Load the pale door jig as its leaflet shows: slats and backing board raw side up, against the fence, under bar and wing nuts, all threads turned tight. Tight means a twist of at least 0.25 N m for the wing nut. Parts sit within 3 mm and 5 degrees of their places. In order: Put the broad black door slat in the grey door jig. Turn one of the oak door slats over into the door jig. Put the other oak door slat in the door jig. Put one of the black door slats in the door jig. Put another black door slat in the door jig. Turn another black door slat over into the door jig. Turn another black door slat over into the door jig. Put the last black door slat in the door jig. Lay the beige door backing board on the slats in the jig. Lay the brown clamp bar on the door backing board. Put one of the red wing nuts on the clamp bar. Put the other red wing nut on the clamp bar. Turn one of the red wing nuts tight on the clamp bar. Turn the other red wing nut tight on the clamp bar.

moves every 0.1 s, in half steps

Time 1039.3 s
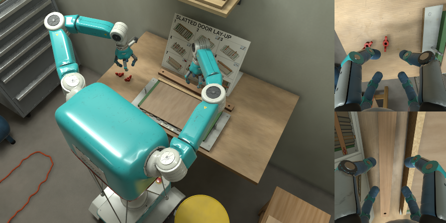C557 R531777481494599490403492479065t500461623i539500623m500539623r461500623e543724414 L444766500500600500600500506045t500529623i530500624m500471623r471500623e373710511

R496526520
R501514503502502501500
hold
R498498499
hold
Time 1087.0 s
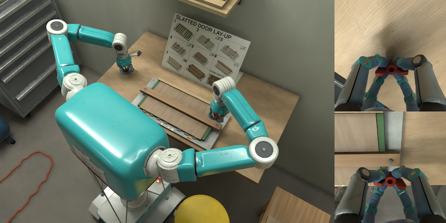C557 R551768420500600499520499402012t500487622i513500622m500513621r487500622e578720353 L439792512500600500590500456013t500515621i512500620m500489620r487500620e368720512

Rt501518488i475498482m504478486r522497485 L518412473500486500500
Rt501518488i475498482m504478486r522497485 L529406458500480500500
Rt501518488i475498482m504478486r522497485 L541408446500474500500e541466506
Rt501517489i475498483m504478486r522497486 L550424432500466500500e559464510
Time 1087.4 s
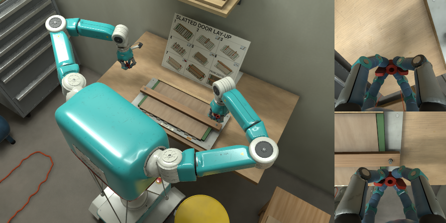C557 R551768420500600499520499402012t500487621i513500621m500513621r487500621e578720353 L445773504500600500595500469013t500515621i512500620m500489620r487500620e373714513

Rt501517489i475498483m504478486r522497486 L559448418500460500500
Rt501517489i475498483m504478486r522497486 L564474412500456500500i480501487m500518489r522501486
Rt501518489i475498483m504478486r522497486 L570490408498452499500i480501487r522501486
Rt501518489i475498483m504478486r522497486 L565502413498456499500i480501487r522501486
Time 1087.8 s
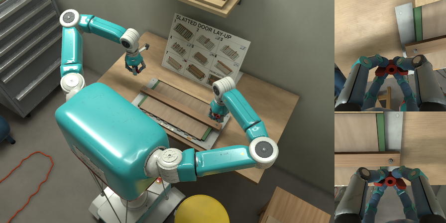C557 R551768420500600499520499402012t500487621i513500622m500513621r487500621e578720353 L459766486500600500600500501013t500515621i512500620m500489620r487500620e393710515

Rt501517489i475498483m504478486r522497486 L550510432500464500500i480502487r522502486
Rt501517489i474498483m504478486r522497486 L531514457500476500500i480502487r522502486
Rt501518488i474498482m504478486r522497486 L513514479i480502487r522502486
Rt501518488i474498482m504478486r522497486 L502508494499496497500i480502487r522502486
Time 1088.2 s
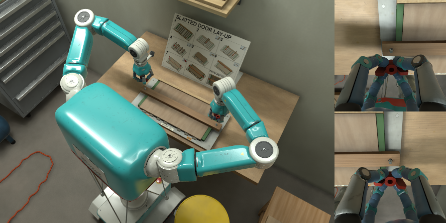C557 R552768420500600499520499402012t500487621i513500622m500513621r487500621e578720353 L466768476499600500598501519013t500515621i512500620m500489620r487500620e406710515

Rt501518488i474498482m504478486r522497486 Li480502487r522502486
Rt501517489i474498482m504478486r522497486 L498498499i480502487r522502486
Rt501517489i474498482m504478486r522497486 Li480502487m499518489r522502486
Rt501517489i474498482m505478486r522497486 Li480502487m499518489r522502486
Rt501517489i474498482m505478486r522497486 Li480503487m499518489r522503486
Rt501518489i474498482m505478486r522497486 Li480503487m499518489r522503486
Rt501518489i474498482m505478486r522497486 Lt500483490i480503487m499518489r522503486
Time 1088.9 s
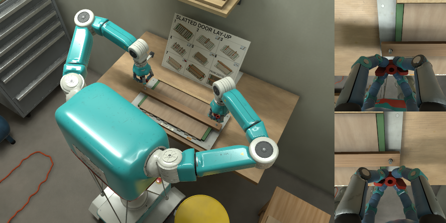C557 R551768420500600499520499402012t500487621i513500622m500513621r487500621e578720353 L466769476500600500598500520013t500515621i512500620m500489620r487500620e406710515

Rt501517489i474498482m505478486r522497486 L498498499i480503487m499518489r522503486
Rt501517488i474497482m505478486r522497486 Li480503487m499518489r522503486
Rt501518488i474497482m505478486r522497486 Li480503487m499518489r522503486
Rt501518488i474497482m505478486r522497486 Li480503487m499518489r522503486
Rt501517489i474497482m505478486r522497486 Li480503487m499518489r522503486
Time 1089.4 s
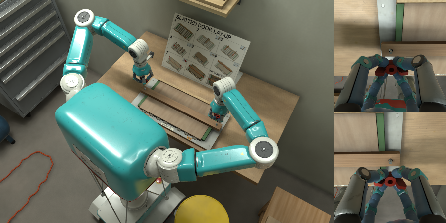C557 R551768420500600499520499402012t500487621i513500622m500513621r487500621e578720353 L466769476500600500598500520013t500515621i512500620m500488620r487500620e406710515

R498504499t501517489i474497482m505478486r522497486 L498504499i480504487m499518489r522503486
R500512500t501517489i474497482m505478486r522497486 L497512497i480504487m499518489r522504486
R500522500t501517489i474497482m505478486r522497486 L497522497i480504487m499518489r522504486
R500530500t501517489i474497482m505478486r522497486 L496530498i480504487m499518489r522504486
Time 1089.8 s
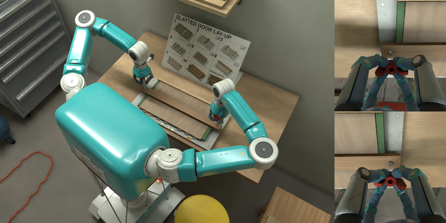C557 R552772421500600499520499402012t500487621i513500622m500513621r487500621e578722353 L466773475500600500598500520013t500515621i512500620m500488620r487500620e406712516

R501532498t501517489i474497482m505478486r521497486 L496532498i480504487m499518489r522504485
R501530498t501517489i474497482m505478486r521497486 L499528497i480504487m499518490r522504486e506508501
R498524499503500499500t501517489i474497482m505478486r521497486 L499524497502500501500i480504487m499518490r522504486e506508502
R498518499t501517489i474497482m505478486r521497486 L498518499i480504487m499518489r522504485e506510501
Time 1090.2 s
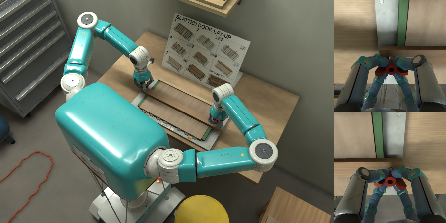C557 R552778421500600500520500402012t500487621i513500622m500513621r487500621e578725353 L466780475500600501598500520013t500515621i512500620m500488620r487500620e407715516

R498512499t501517489i474497482m505478486r521497486 L498514499i480504487m499518489r522504485
R499510497t501517489i474497482m505478486r521497486 L500510500i480504487m499518489r522504486
R499510497t501517489i474497482m505478486r521497486 L499510497i480504487m499518489r522504486
R500510500t501517489i474497482m505478486r521497486 L498514499i480504487m499518489r522504486
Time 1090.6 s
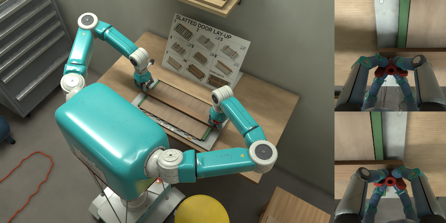C557 R552781420500600500520500402012t500487621i513500622m500513621r487500621e578726353 L466781475500600501598500520013t500515621i513500620m500488620r487500620e407716516

R500506500t501517489i474497482m505478486r521497486 L500514500i480504487m499518489r522504486
R500502500t501517489i474497482m505478486r521497486 L500514500t500485492i479500487m500521486r521500487
Rt501517490i474497482m505478487r521497487
Rt501517490i474497482m505478487r521497487
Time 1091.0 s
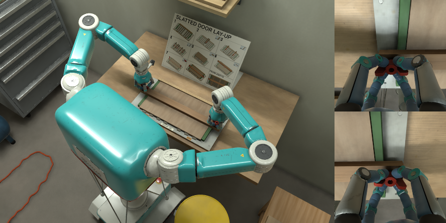C557 R552782421500600500520500402012t500487621i513500622m500513622r487500621e578727353 L466783475500600501598500520013t500515621i513500620m500489620r487500620e408717516

Rt501517489i474497481m505478486r521497486
Rt501518489i474497482m505478486r521497487
Rt501514492i480498487m502483490r517498490 Lt500487493i484500490m500515491r516500491
Rt500505497i493499496m501494497r506499497 Lt500496498i494500497m500505497r506500497
R503498499t500499500i501500500m500501500r499500500 L501498498t500501500i501500500m500499500r499500500
R506490501t500498500i502500500m500502500r498500500 L506492501t500502500i502500500m500498500r498500500
R513484501t500497500i503500500m500503500r497500500 L513484501t500503500i502500500m500497500r497500500
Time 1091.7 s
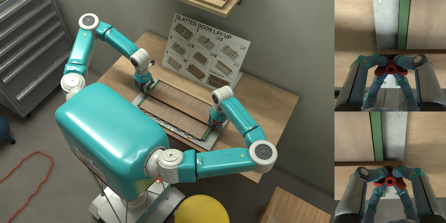C557 R552781421500600500520500402016t500485622i515500622m500515622r485500622e579727353 L466783475499600500598500520017t500517622i515500621m500486621r485500621e408717516

R519480502500500500500t500496500i504500500m500504500r497500500 L519480502t500504500i503500500m500497500r497500500
R523480508t500487501i513500501m500513500r488500500 L523480508t500513501i514500501m500486500r486500501
R532486533501494498500t500479501i521500501m500523499r479500499 L530486532500494500500t500520501i522500502m500477499r476500502
R545492554501488498500t500481501i520500501m500524498r477500498 L541492552500488500500i520500502m500478498r475500501
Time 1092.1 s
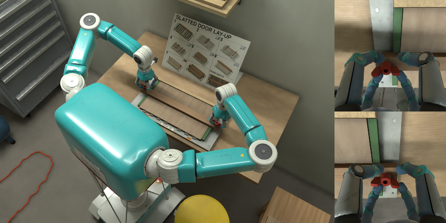C557 R555779422500600500520500402037t500476622i522500622m500527624r472500624e578726354 L470780477499600501598501520040t500526622i522500621m500472623r476500622e410716516

R554496532500486500500r484500497 L552496535500486500500m500484498r481500500
R557496494500486500500i507500500m500504500 L556498496501486498500m500492498r494500500
R530498454500486500500m500497501 L530496456501486498500i503500500m500500499r502500500
R496498433498484499500t500499500r507500499 L496498433499484497500m500506500
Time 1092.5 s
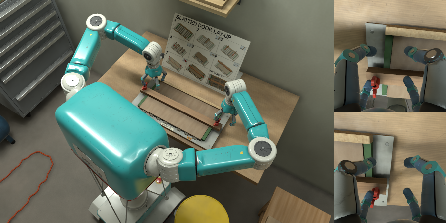C557 R565778428499600502530502405068t500461623i539500623m500543622r451500621e578727354 L479780483498600502595501530079t500539623i538500623m500447620r457500623e417717514

R462500436496480498500r506500500 L464496432497480497500m500510501
R503496493502502501500r500500502 L502490486503498499500t500502500i502500500m500506502r500500501 B500500500
Rr493500503 L501494492500500500500t500502501m500506502
Rr496500502 Lm500506501
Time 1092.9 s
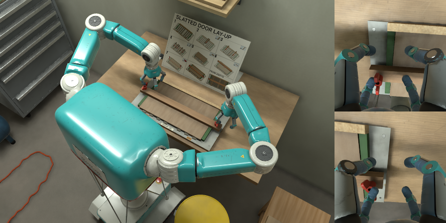C557 R565778423499600501531501405066t500460623i539500623m500540623r459500622e579726351 L478779482498600505597501526074t500540623i540500623m500453622r459500623e416716514

R498498499r501500501 Lm500508501
Rr502500501 Lm500509501
Lt500499500i500500501m500503501r501500500
R501498498 L501500494t500493499i490500499m500511499r510500498
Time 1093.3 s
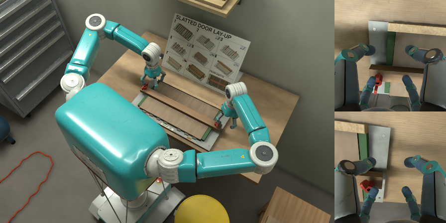C557 R565778424499600501532501405066t500460623i539500623m500540623r460500623e579726351 L478779482497600504596502528073t500541624i541500623m500454623r459500624e416716514

R502498496 L498500495t500484496i477500494m500524495r523500494
R506498496499500497500 L493500495497498497500t500477492i467500487m500536489r532500487
R508498497 L492498499t500506501i508500501m500503500r492500501
R504498495 L490498502495498496500m500491503r482500505
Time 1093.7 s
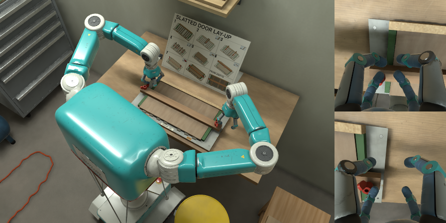C557 R566778423500600501532501405066t500460623i539500623m500540623r460500623e579726351 L477780482498600503596501528034t500523619i517500616m500476619r483500616e415717515

R501498492 L488498502m500481505
R498498490 L493498501497500497500m500491502
R496498490 Lm500497500
R496498490 L504498500
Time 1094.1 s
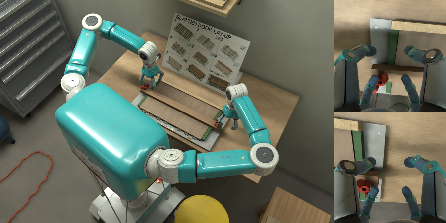C557 R566778422501600501532500405066t500460623i539500623m500540623r460500623e579726350 L476780482501600500596499529066t500540623i539500623m500460624r461500623e412717516

R493498491 L507498499
R493498491 L510498498
R491498490 L508496497
R491496492 L509496495
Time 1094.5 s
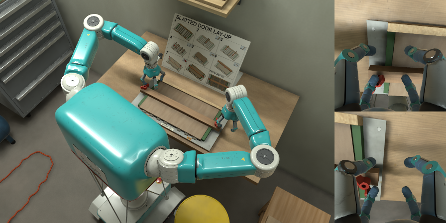C557 R565778420501600501532500405066t500460623i539500623m500540623r460500623e579726348 L478780482501600500596499529066t500540623i539500623m500460623r461500623e414717515

R490496493 L509498495
R489498495 L508498492
R487498495r496500500 L508496491
R487498495 L507496488m500503500
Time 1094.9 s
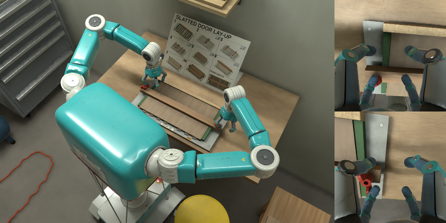C557 R563778419500600501532500405066t500460623i539500623m500540623r464500623e579726348 L480780481500600500596500528068t500540623i539500623m500458623r461500623e416717515

R487498495r495500501 L507498488
R487498499r494500501 L505498487m500504499
R489498500r494500501 L505496487m500505499
R488498502 L504496484498498499500
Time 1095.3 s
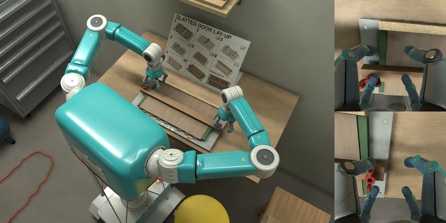C557 R561778419500600500532500405066t500460623i539500623m500540623r462500623e579726348 L481780480500600500596500528068t500540623i539500623m500458623r461500623e418718514

R488498502r495500500 L503496484m500505500
R490498502 L501498483m500503500
L500498485
L498498488
